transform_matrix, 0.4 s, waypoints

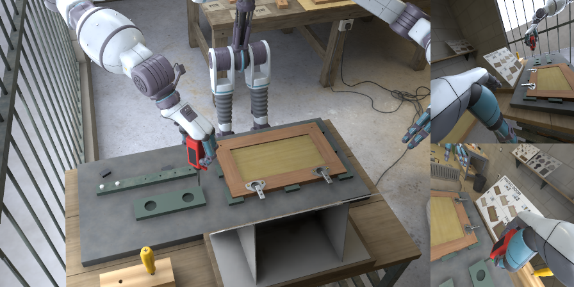R 670 -371 261, 0 1 -100, 80 60 0, 36, tips 23 29 153, 30 85 154, 6 87 154. L 712 318 191, -4 -42 -91, -55 76 -33, 119, tips 21 14 152, 30 -130 154, 6 -130 154. Base. Camera 1407 -522 1078, -67 18 -72, 26 96 0
right matrix: -0.600 0.800 0.002 0.670 0.800 0.600 0.005 -0.371 0.003 0.004 -1.000 0.261; gripper: 0.036; thumb: 0.023 0.029 0.153; index: 0.030 0.085 0.154; middle: 0.006 0.087 0.154
left matrix: -0.832 -0.554 -0.040 0.712 -0.488 0.764 -0.422 0.318 0.265 -0.331 -0.906 0.191; gripper: 0.119; thumb: 0.021 0.014 0.152; index: 0.030 -0.130 0.154; middle: 0.006 -0.130 0.154
base: 0.000 0.000 0.000

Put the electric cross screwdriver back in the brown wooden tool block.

right matrix: -0.598 0.801 0.000 0.703 0.801 0.598 0.001 -0.465 0.001 0.001 -1.000 0.263; gripper: 0.021; thumb: 0.022 0.055 0.146; index: 0.029 0.068 0.149; middle: 0.006 0.077 0.151
left matrix: -0.832 -0.554 -0.040 0.712 -0.488 0.764 -0.422 0.317 0.265 -0.331 -0.906 0.190; thumb: 0.021 0.013 0.152
base: 0.000 0.000 -0.001
